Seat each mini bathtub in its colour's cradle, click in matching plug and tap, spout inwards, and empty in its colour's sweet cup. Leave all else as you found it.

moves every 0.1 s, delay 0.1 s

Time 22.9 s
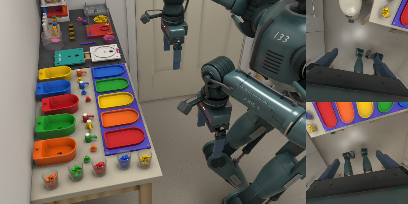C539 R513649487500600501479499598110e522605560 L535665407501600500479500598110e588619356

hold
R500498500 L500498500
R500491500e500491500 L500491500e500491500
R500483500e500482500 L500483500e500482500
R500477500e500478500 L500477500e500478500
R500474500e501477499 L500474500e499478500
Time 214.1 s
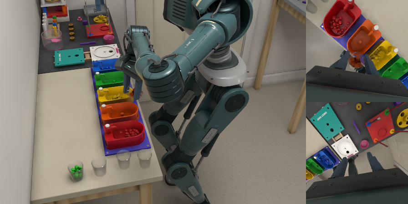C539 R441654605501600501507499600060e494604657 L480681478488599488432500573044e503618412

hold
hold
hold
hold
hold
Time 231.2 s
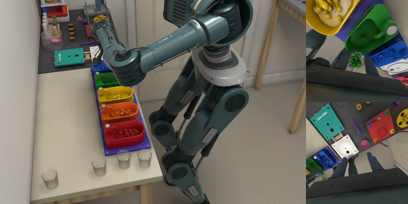C539 R441654605501600501507499600060e494604657 L468688527529592528432500573044e481631444

L500503500510500489500
L500501500510500490500
L500499500509500490500
L500499499508500491500
L500499500508500492500
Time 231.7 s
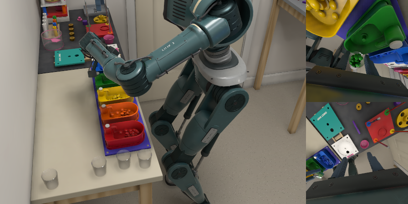C539 R441654605501600501507499600060e494604657 L468689527546578543432501573044e485638443

L500499500508500492500
L500499500508500492500
L499499499508500492500
L499499499508500492500
L500499500507500492500
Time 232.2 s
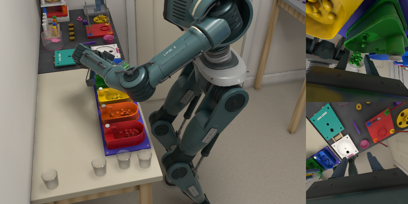C539 R441654605501600501507499600060e494604657 L468688527557563553431500573044e487643444

L500498500507500492500
L499496500508500492500
L500496499508501492500
L500496499506500494500
L500497500504500495500
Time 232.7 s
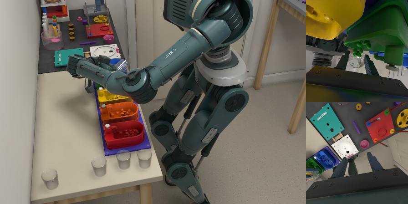C539 R441654605501600501507499600060e494604657 L468687527565547560432501573044e488647446

L500499500503500497500
L499500500
hold
hold
hold
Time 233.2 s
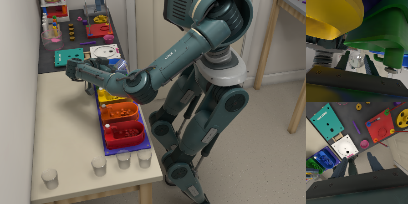C539 R441654605501600501507499600060e494604657 L467686526566543562432501573044e488648447

hold
L501501501497500503500
L501503501493500507500
L501505500490500510500e496487491
L501506500488500512500
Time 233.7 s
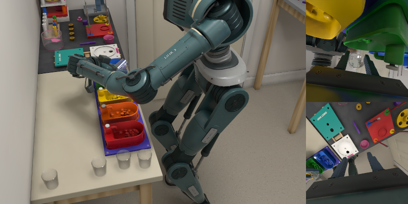C539 R441654605501600501507499600060e494604657 L468687527563552558432501573044e488646446

L500504501487500513500
L500502501487500513500
L501502500487500513500
L501501500488500513500
L500496500488500513500
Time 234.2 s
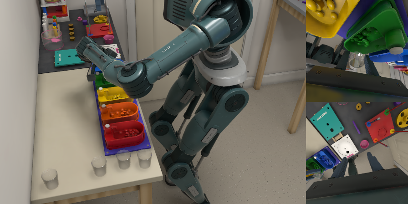C539 R441654605501600501507499600060e494604657 L468689527545579541432501573044e484637443

L499491498488498512500
L496479488489495510500
L493470476490491509500
L491472467490489509500
L490482462490489508500
